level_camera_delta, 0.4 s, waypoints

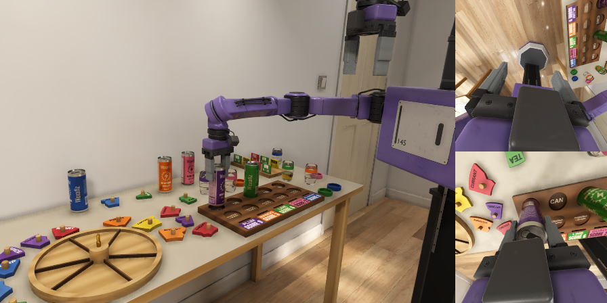R -22 335 1004, 0 100 0, 72 0 69, 53. L 294 -9 725, 0 100 0, -24 0 97, 94. Base. Camera 466, 1 25 97, 100 -4 0

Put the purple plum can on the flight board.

R502518500500500500494 L501500499500500500500 B500500500
